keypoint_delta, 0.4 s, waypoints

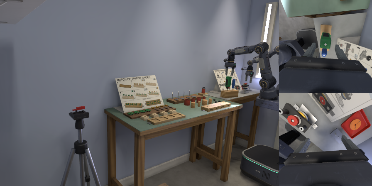R 1336 420 2515, 0 100 0, 7 0 100, 110. L 959 295 2206, 0 100 0, -41 0 91, 67. Base. Camera 548, 0 23 97, 100 -2 0

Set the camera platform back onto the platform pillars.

R530530540437499522562499479 L500500500 B500500500
